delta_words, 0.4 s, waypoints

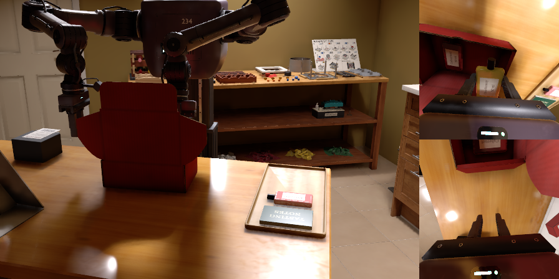R -408 395 1297, 0 100 0, -18 0 -98, 29. L -99 412 1245, -2 97 -23, 100 0 -7, 57. Base. Camera 1445, 0 31 95, 100 0 0

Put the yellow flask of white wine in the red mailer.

R right 0 tipaway 0 L left 41 down 76 away 3 cw 6 close 6 B500500500
